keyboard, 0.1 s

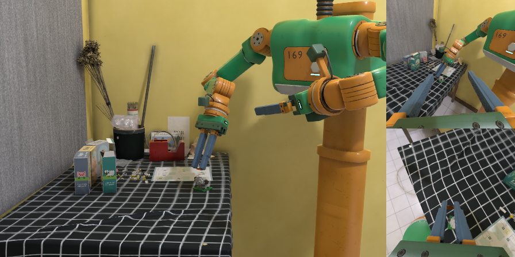R 18 293 1089, -30 86 -41, -81 0 59, 15. L 179 105 882, -39 20 90, 87 -25 43, 80. Camera 378, 0 18 98, 100 0 0

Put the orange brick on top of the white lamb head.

R> d5 f3 w16 e2 x15
